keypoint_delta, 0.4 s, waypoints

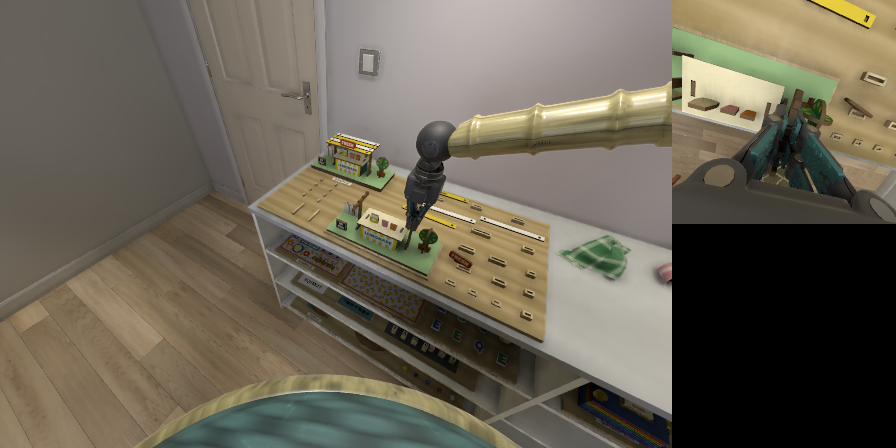R 218 485 517, 0 100 0, 85 0 -53, 5. Base. Head 9 44. Camera 630, 0 69 72, 100 0 0

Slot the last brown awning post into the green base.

R499506500505501498497501503 B500500500 E500500
